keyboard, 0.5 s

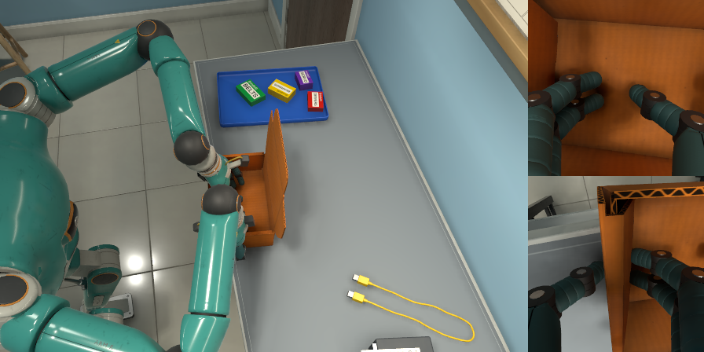R -40 968 468, 13 98 14, -12 -13 98, 19, tips 0 -17 144, 12 20 146, -12 19 145. L -53 968 608, 37 92 14, 15 9 -98, 25, tips 0 21 145, 12 -21 147, -12 -19 146. Base. Camera 991, 1 83 56, 100 -1 0

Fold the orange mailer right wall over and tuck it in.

R> x19 thumb 0 6 -3 index 0 -4 -1 middle 0 -3 -1 L> z5 thumb 0 1 0 middle 0 -2 1
